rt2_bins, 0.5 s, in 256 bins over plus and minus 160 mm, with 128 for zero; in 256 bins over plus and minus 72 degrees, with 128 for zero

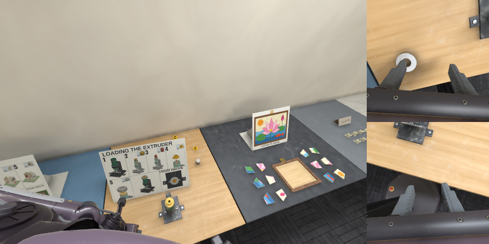R 173 -66 144, 31 36 -88, 77 -64 1, 46. L 145 255 96, 7 -2 -100, 19 -98 4, 73. Base. Head 14 45. Camera 131 20 822, 69 17 -71, 24 -97 0

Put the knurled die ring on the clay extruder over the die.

0 128 128 128 128 128 128 148 108 157 99 130 134 153 86 128 128 128 128 128
